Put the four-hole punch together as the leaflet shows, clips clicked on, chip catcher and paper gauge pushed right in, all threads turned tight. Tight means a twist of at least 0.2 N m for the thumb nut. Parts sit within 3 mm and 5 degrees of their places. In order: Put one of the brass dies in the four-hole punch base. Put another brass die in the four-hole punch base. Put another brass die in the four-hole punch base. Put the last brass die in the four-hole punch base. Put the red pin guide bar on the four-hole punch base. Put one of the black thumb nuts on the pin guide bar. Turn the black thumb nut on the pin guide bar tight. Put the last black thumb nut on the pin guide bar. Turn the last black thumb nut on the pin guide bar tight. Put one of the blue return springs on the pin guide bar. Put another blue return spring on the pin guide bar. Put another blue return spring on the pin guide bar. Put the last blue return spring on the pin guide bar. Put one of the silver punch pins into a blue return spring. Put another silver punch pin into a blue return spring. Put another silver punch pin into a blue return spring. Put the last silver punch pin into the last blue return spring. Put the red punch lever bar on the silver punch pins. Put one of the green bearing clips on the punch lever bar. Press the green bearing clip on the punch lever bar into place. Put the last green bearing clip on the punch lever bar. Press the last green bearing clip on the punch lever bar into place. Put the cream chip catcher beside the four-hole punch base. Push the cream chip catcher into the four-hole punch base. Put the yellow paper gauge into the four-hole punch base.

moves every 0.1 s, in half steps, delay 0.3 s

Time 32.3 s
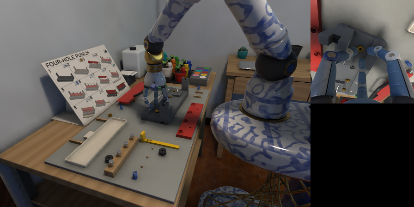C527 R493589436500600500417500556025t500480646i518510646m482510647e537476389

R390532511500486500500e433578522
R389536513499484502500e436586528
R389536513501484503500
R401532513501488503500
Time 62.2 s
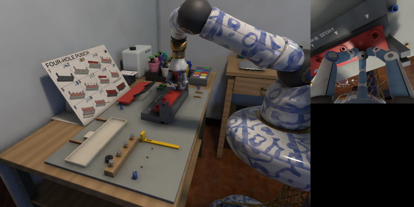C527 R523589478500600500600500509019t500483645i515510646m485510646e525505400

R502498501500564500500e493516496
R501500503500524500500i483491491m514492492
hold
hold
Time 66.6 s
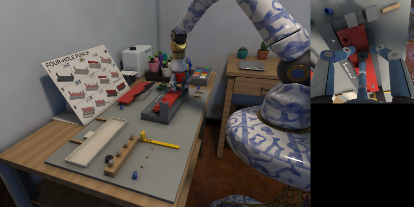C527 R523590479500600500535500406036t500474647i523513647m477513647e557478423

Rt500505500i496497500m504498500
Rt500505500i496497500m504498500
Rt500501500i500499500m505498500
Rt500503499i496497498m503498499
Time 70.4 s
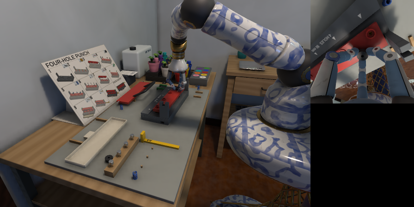C527 R523590478501600500600499491019t500483646i516509647m485509646e526502401

R499498502500524500500
Rt500511495i487491493m512490493
Rt500512494i485489491m513489492
Rt500510496i488491494m511491494
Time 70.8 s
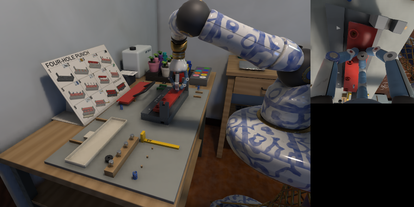C527 R523590478500600500573500431019t500483646i516509647m485509646e524507400

R500496500500498500500t500503499i496497498m504497498
R500498500500494500500t500499500i501500500m499500500
R499498502500486500500t500499500i501501500m499501500
R500500500500474500500t500498500i501501500m498501500
R500500500500440500500t500498499i502500499
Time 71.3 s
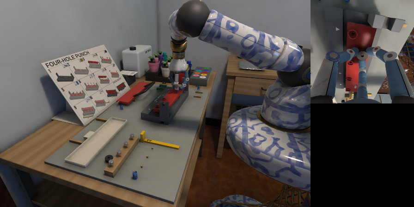C527 R523590478500600500572500430021t500482647i516510647m484510647e523507400

R500500500500408500500t500494499i505501499m495502499e510480506
R500500500499390502500t500494500i506502499m495502500
R501500498500388500500i504502500m496502500
R501500498500386500500e517472510
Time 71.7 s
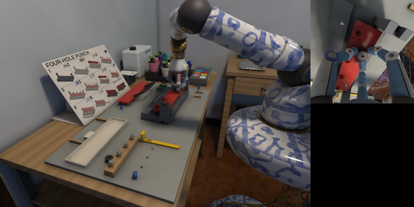C527 R523590479500600500590500456026t500480646i518511647m482511647e525505400

R501500498498386499500t500499500
R500500500497386501500t500499500
R500498500499388502500e523472513
R501498498499386502500
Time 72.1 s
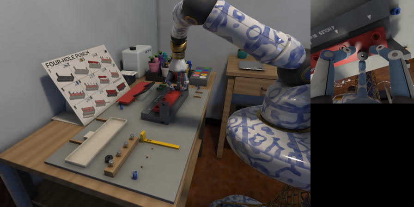C527 R523590478501600500593499536035t500475647i523513646m478513646e528499402

R501500498500388500500
R502500501499388502500e523474516
R500500500499386502500
R500498500500386500500
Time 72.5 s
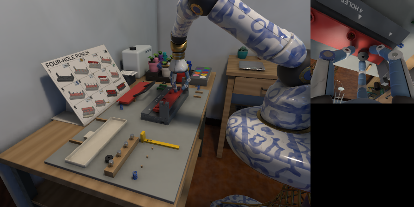C527 R523590478500600500538500593036t500474647i523513647m478513646e533493405

R500498500500386500500
R502500501498390499500
R500500500497390501500e523484520
R500498500499388502500
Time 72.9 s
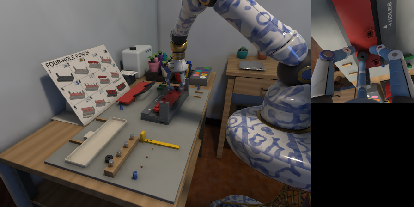C527 R524590478500600500448500586036t500474647i523513647m478513646e540486410

R500498500499388502500
R502500501500388500500
R501500503500388500500e524488518
R500500500498388499500
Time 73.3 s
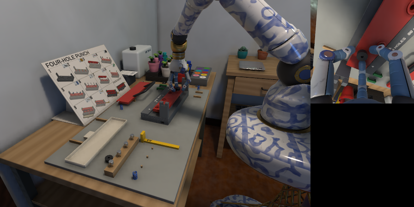C527 R523590478500600500405500531036t500474647i523513647m478513646e544483413

R500498500497386501500
R500500500499388502500
R500500500499388502500
R500498500500388500500e521494516
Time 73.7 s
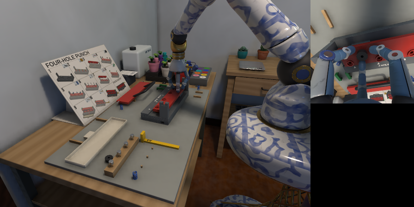C527 R524590478501600500412501452036t500474647i523513647m478513646e549480417

R500500500499388502500
R498500499499388502500
R500500500499394502500
R500498500500434500500e523496520
